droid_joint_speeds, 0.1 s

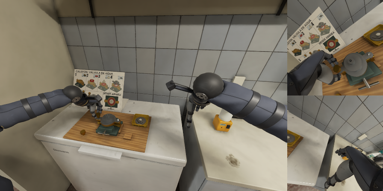R joints 91 17 -74 98 -123 97 -106, 560 5 222, 0 0 -100, 100 0 0, 96, tips 15 -12 123, 21 106 124, 4 106 125, -13 107 122, -28 104 102. L joints 107 90 -108 109 66 -60 43, 493 491 118, 0 0 -100, -96 -30 0, 30, tips 15 -24 125, 24 -69 126, 6 -69 126, -10 -40 66, -22 -40 59. Torso joints 670. Base. Camera 132 37 555, 78 35 -52, 40 -92 0

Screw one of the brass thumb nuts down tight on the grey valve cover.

[-0.06, 0.00, 0.02, 0.03, -0.05, 0.02, 0.00, 0.00, 0.000, 0.000, 0.000, 0.000, 0.000, 0.000, 0.000, 0.000, 0.000, 0.000, 0.000, 0.000, 0.000, 0.000, 0.000, -0.01, -0.49, -0.14, 0.09, -0.56, -1.17, 2.27, 0.69, 0.000, 0.000, 0.000, 0.000, 0.000, 0.000, 0.000, 0.000, 0.000, 0.000, 0.000, 0.000, 0.000, 0.000, 0.000, 0.017, 0.000, 0.000, 0.00]
